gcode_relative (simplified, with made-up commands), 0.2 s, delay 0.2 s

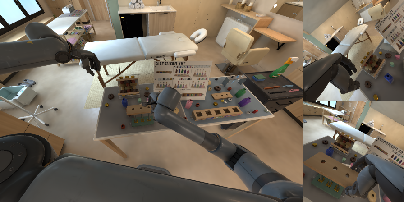R 449 67 1039, -7 17 -98, 96 29 -2, 52, tips 17 12 124, 27 80 125, 6 81 124, -15 73 121. L 525 394 1189, 0 0 -100, -100 7 0, 26, tips 16 -25 124, 25 -68 125, 6 -68 125, -15 -69 121. Base. Camera 124 13 1523, 60 10 -79, 17 -99 0

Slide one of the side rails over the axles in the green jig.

T1 G91 G1 X0.2 Y0.5 Z-7.1 A0.0 B0.0 C0.0 S37.0
T2 G91 G1 X0.0 Y0.0 Z0.0 A0.0 B0.0 C0.0 S26.2
